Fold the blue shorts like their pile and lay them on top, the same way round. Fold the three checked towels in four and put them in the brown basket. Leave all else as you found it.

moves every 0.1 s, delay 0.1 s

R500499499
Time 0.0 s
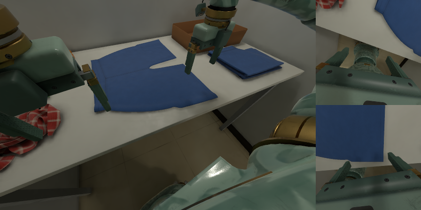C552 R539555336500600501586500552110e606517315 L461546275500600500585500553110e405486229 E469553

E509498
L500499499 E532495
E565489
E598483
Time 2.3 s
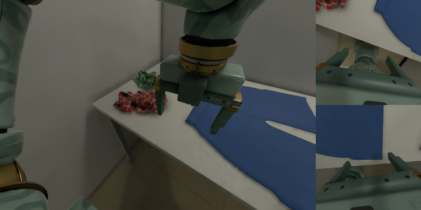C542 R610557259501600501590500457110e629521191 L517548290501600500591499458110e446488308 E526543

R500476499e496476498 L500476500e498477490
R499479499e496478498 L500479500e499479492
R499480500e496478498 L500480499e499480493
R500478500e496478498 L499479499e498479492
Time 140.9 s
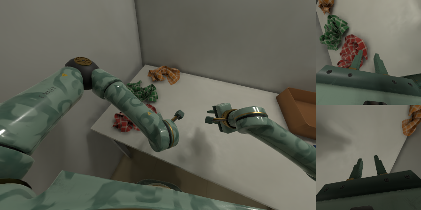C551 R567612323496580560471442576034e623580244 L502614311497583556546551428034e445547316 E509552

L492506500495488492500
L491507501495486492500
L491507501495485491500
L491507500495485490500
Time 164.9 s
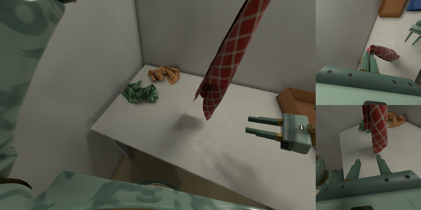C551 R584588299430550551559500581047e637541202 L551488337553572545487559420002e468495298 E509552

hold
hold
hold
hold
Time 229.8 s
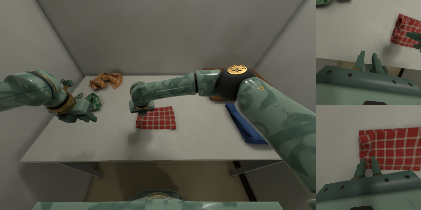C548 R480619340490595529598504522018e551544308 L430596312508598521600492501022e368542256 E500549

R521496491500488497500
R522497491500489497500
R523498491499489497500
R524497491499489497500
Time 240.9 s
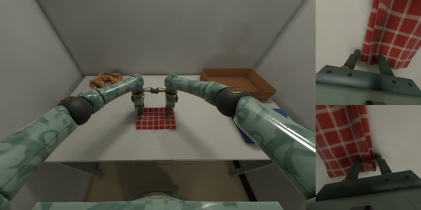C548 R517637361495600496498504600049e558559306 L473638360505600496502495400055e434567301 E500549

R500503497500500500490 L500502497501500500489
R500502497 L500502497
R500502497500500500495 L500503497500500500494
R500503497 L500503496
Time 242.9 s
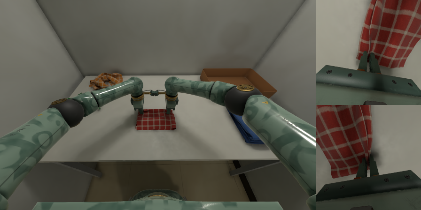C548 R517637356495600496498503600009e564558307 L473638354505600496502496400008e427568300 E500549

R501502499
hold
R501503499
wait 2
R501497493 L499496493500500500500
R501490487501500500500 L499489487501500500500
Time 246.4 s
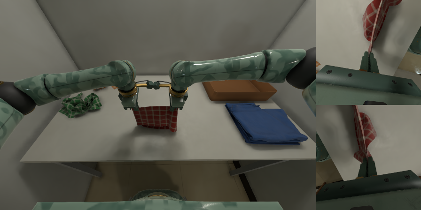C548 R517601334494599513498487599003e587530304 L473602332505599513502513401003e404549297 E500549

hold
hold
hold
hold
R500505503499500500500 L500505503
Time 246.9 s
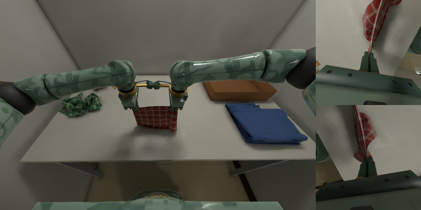C548 R517601334494599513498487599003e587530304 L473602332505599513502513401003e404549297 E500549

R500510506498500500500 L500510507499500500500
R500514509498500500500 L500514510498500500500
R500515511498500500500 L500515511497500500500
R500516512498500499500 L500516512497500500500
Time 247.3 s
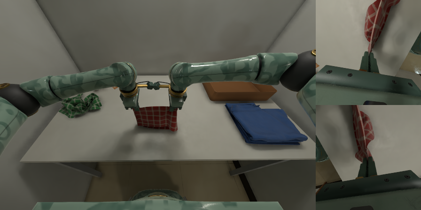C548 R517605336494599511498489599003e586533305 L473605335505599511502511401003e406552297 E500549

R499518513497500499500 L501517513497500500500
R500519515497500500500 L500519515497500500500
R500519516498500501500 L500519517498500500500
R500518516498500500500 L500518517498500500500
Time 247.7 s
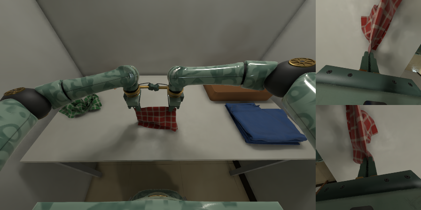C548 R517613342495600506498494600003e582539306 L473613341505600506502506400003e410556298 E500549

R499516516498500500500 L501516516498500500500
R499514516498500500500 L500515515498500500500
R500513514498500500500 L500513514499500500500
R500512512 L500510512499500500500
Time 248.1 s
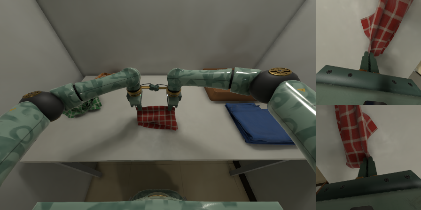C548 R517620349495600502498498600003e576546307 L473621348505600502502502400003e416560300 E500549

R500509511499500500500 L500508511499500500500
R500505506 L500505507
R500501502
hold
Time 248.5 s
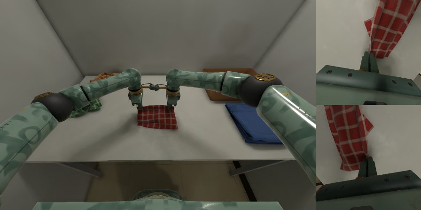C548 R517624353495600499498500600003e572549307 L473625353505600500502500400003e421562300 E500549

hold
hold
R500500500500500500527
hold
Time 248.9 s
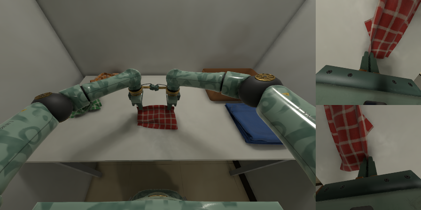C548 R517624354495600500498500600003e572549307 L473625353505600501502501400003e421562300 E500549

R500499499
hold
R501497499
R503489500501500502500
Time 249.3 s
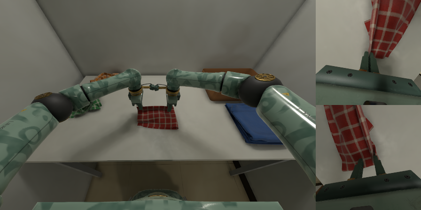C548 R517624354495600500498500600030e572549307 L473625353505600501502501400003e421562300 E500549

R506479500502500505500
R510473499503500507500
R513471498503500509500
R515469495503500512500
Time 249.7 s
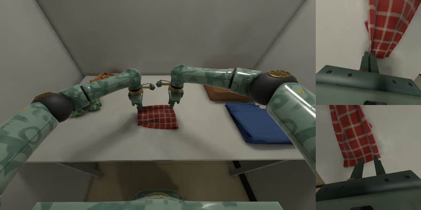C548 R520617353489599502498497600030e579546307 L473625353505600501502500400003e421562300 E500549

R517470490502501514500e544490484
R520473485502501514500
R520476482502501514500
R519481482502500512500
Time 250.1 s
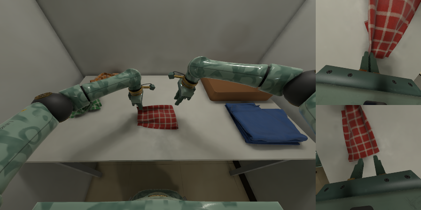C548 R527604350471595507500493600030e598542300 L473625353505600501502500400003e421562300 E500549

R516486484501500510500
R509492490
hold
R500500499
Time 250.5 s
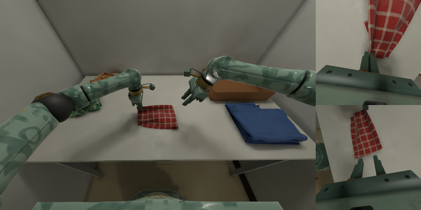C548 R533598344458590509501491600030e611543292 L473625353505600501502501400003e420562300 E500549

R500500499500500500500
hold
L501498499500499500500
R501496499499500502500 L504489498500496499500
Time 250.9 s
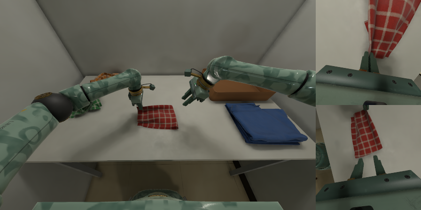C548 R534598344458590509501491600030e611543291 L473625353505600501502501400003e421562300 E500549

R502492497499500504500 L508480496501492498500
R503490496499501505500 L511476495501490498500
R503490496499501505500 L511475495501489498500
R502490496498501505500 L511475496501489498500
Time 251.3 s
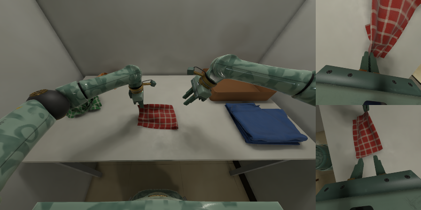C548 R534596343454588508502492600030e613543290 L476618352507600503512502401003e419559301 E500549

R502490497498501505500 L510475496500489498500
R502489496499501505500 L510475496501489497500
R502489496499500505500 L510474496501489497500
R502489496498500505500 L509474496501488497500
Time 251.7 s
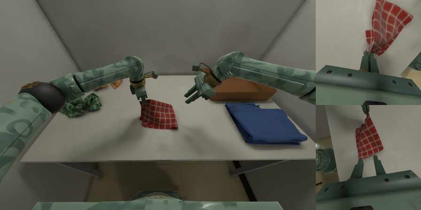C548 R535592341447585507504495600030e616542287 L481607350510599506528503404003e419553302 E500549

R502489496498501505500 L509474496501488497500
R502489496498501506500 L508475496501487498500
R501489496499501506500 L507474496501487498500
R500489496499501506500 L505475496501487497500
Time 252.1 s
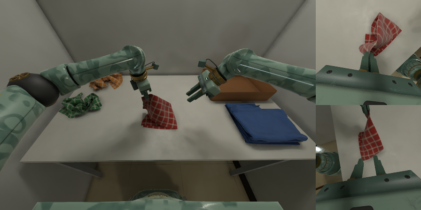C548 R536587340441580505505498600030e618543285 L485596349512599509545503411003e418546303 E500549

R500489496498501506500 L503476496501486496500
R500489497499501505500 L502476496500485496500
R500489497500501504500 L501476496498485495500
R500489496500500503500 L500476496497485494500
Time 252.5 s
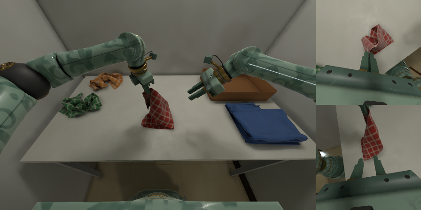C548 R536582339434575505507500600030e621543282 L486586347515598514563501422003e417539303 E500549

R499489496500500503500 L500477496497485494500
R498488497501501504500 L500476496497485494500
R499489497501501504500 L499477496497484493500
R499489496500501504500 L499477496497483493500
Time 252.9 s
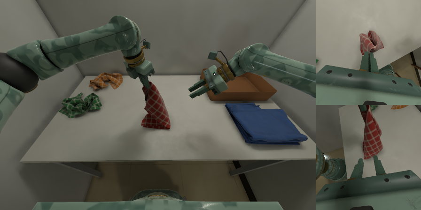C548 R536578337431572506508500600030e622542280 L487576346520597514578492439003e414533302 E500549

R499489496500501504500 L499477497497483493500
R499489497500501504500 L498477497497483493500
R499489497501500504500 L498477497497483493500
R498489497501500504500 L498478497497483493500
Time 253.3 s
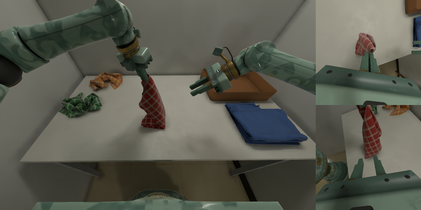C548 R536573336427568507509500600030e624542278 L486566345527595516590481461003e410527300 E500549

R498489497500501504500e504496495 L497478497497483493500
R498489497500501504500 L498478497497482493500
R498489497500501504500 L498479497497483493500
R499493498 L498487498498490496500
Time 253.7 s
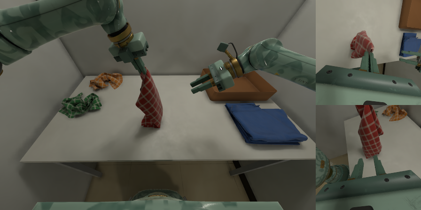C548 R535569335423563508510500599030e625541277 L485557344532593520594470486003e407522297 E500549

hold
L500500500
hold
hold
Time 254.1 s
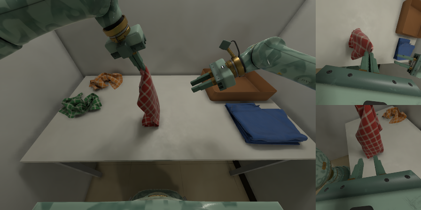C548 R535567335422562508511500599030e625541276 L485554343534592521594467495003e406520296 E500549

hold
R500499499501500501500 L500498499500498499500
R499496499501500502500 L499491499499492497500
R499492498500501503500 L498482498498486494500
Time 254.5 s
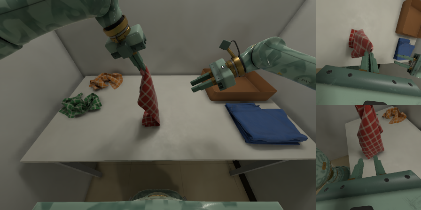C548 R535567335421561509511500599030e626541276 L485554343534592521594466496003e406520296 E500549

R498489497500501504500 L497478498497483493500
R498489496501500504503 L497478498495483492500
R498490497501500503500 L498479498494484492500
R498491498500501502500 L498480498493485492500
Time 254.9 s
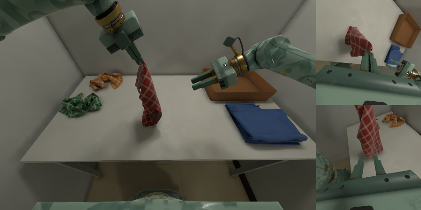C548 R534563334418557510511500599033e626541275 L484545343537589525589458518003e404515293 E500549

R498491498500501502500 L498480497493486492500
R498491498 L498480497493486492500
R498492498500500502500 L498481498493486492500
R498492498500500502504 L498482498493486492500
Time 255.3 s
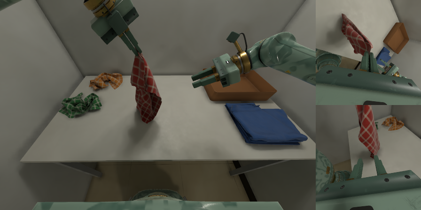C548 R533560333417555511513500599033e627541274 L483537342543587525577451541003e402511291 E500549

R498492498500501502500 L498482498493487492500
R498492498 L498482498493488493500
R498492498501500502500 L497483498494488493500
R497493499501500502500 L497484498494488493500
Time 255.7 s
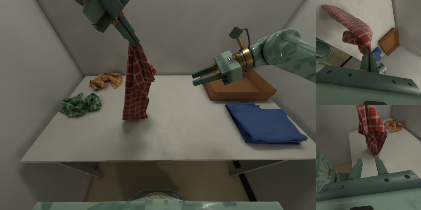C548 R533556332416553511513500599037e627540274 L482530341548584525561448560003e401508288 E500549

R497494499 L498486498494489493500
R498493498500501501504 L498486499494489494500
R498494498500501502500 L498486499494489494500
R498494498 L498486498495490494500
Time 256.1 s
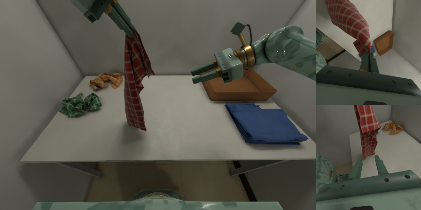C548 R532554332415551512514500599041e627540274 L481523341552582526544448573003e399505286 E500549

R498495499500500501500 L498487499495490494500
R498494499500500501500 L497488499495490495500
R498495499 L498488499495491495500
R498495498501500502503 L499489499496491495500
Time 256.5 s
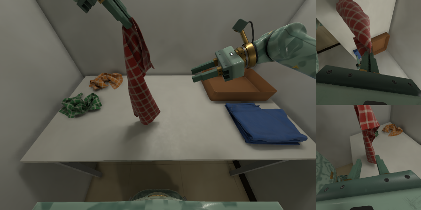C548 R531552332414549512514500599041e627540274 L480518341555579528528451583003e399503284 E500549

R498495498 L498489499496491495500
R498495499500501501500 L498489499496491495500
R497495499500501501500 L498490499495492495500
R498496499 L498491499496493495500
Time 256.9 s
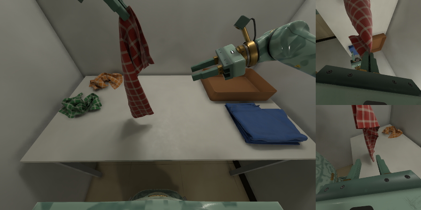C548 R530549331413547513515500599044e627539274 L479513341557577530513455588003e398501282 E500549

L499493500498495497500
L499497500
hold
L500500499
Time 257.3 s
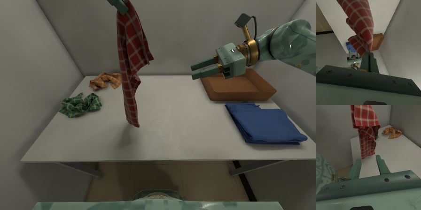C548 R529548331413547514515500599044e627539274 L479511341558575532505458591003e397500281 E500549

hold
hold
hold
hold
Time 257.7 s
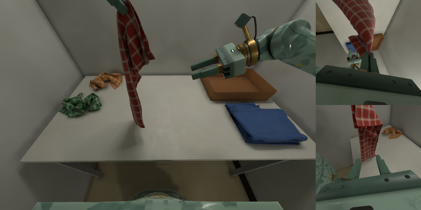C548 R529549331413547514515500599044e627539274 L479511341558575532505458591003e397500281 E500549

hold
hold
hold
hold
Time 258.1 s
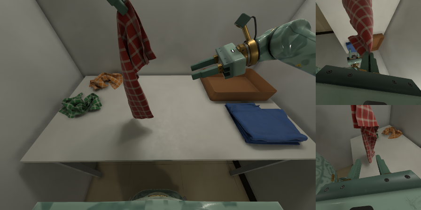C548 R529549331413547514515500599044e627539274 L479511341558575532505458591003e397500281 E500549

hold
hold
hold
hold
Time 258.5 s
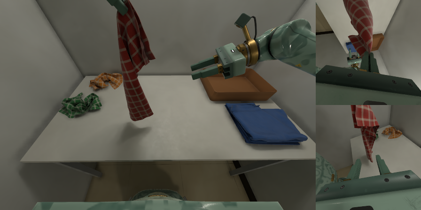C548 R529549331413547514515500599044e627539274 L479511341558575532505458591003e397500281 E500549

hold
hold
hold
hold
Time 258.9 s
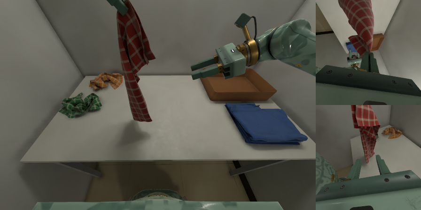C548 R529549331413547514515500599044e627539274 L479511341558575532505458591003e397500281 E500549

hold
hold
hold
hold
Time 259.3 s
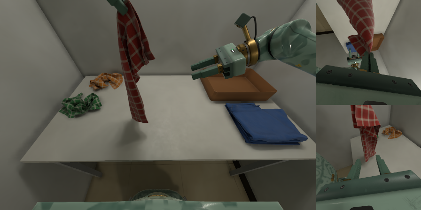C548 R529549331413547514515500599044e627539274 L479511341558575532505458591003e397500281 E500549

hold
hold
hold
hold
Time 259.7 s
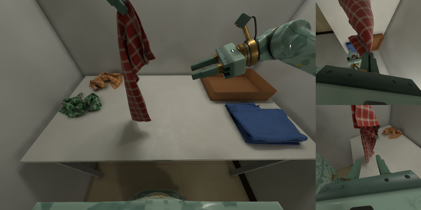C548 R529549331413547514515500599044e627539274 L479511341558575532505458591003e397500281 E500549

hold
hold
hold
hold
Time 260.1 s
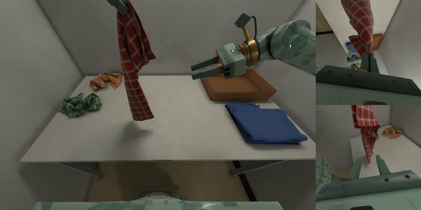C548 R529549331413547514515500599044e627539274 L479511341558575532505458591003e397500281 E500549

hold
hold
hold
hold
